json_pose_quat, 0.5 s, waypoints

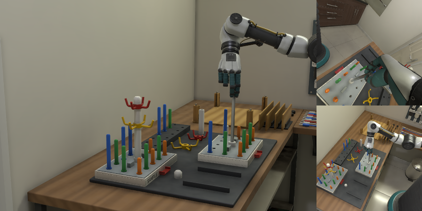R 612 -272 231, 0 0 -100, 12 99 0, 3, tips 15 38 124, 24 55 126, 7 57 125, -10 40 63, -21 39 58. Base. Camera 850 1311 541, 1 -98 -22, -100 -2 0
{"arm": {"position": [0.612, -0.272, 0.231], "rotation": [0.003, -0.060, -0.998, 0.000], "gripper": 0.003, "thumb": [0.015, 0.038, 0.124], "index": [0.024, 0.055, 0.126], "middle": [0.007, 0.057, 0.125], "ring": [-0.010, 0.040, 0.063], "little": [-0.021, 0.039, 0.058]}, "base": [0.000, 0.000, 0.000]}

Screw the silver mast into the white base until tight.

{"arm": {"position": [0.610, -0.271, 0.230], "rotation": [-0.001, -0.322, -0.947, -0.001], "gripper": 0.000, "thumb": [0.016, 0.050, 0.120], "index": [0.022, 0.050, 0.124], "middle": [0.006, 0.049, 0.122], "ring": [-0.010, 0.040, 0.058], "little": [-0.021, 0.039, 0.054]}, "base": [0.001, 0.000, 0.000]}
